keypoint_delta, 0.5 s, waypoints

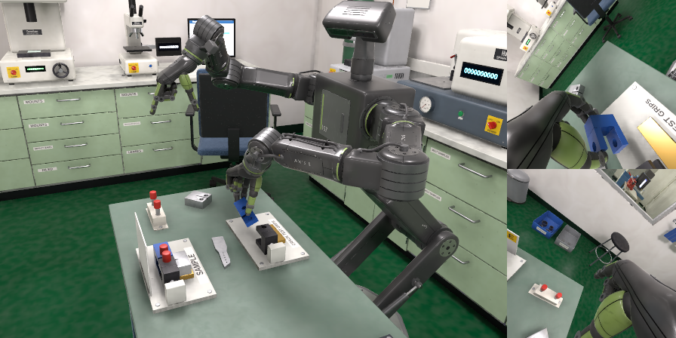R -208 303 1101, 0 100 0, -94 0 -33, 72, tips 15 -12 123, 15 105 124, 6 43 75, -10 40 66, -21 39 60. L -16 517 966, -15 99 -6, 32 -1 -95, 51, tips 15 -13 125, 24 -79 125, 6 -79 125, -10 -43 56, -22 -42 51. Base. Camera 611, 1 40 92, 100 -2 0

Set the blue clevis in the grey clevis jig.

R500500500505500502496500499t500500500i500500501m500501500r499500500l500500500 L544530518420472488429471460t504463490i498519496m500519495r500500500l500500500 B500500500
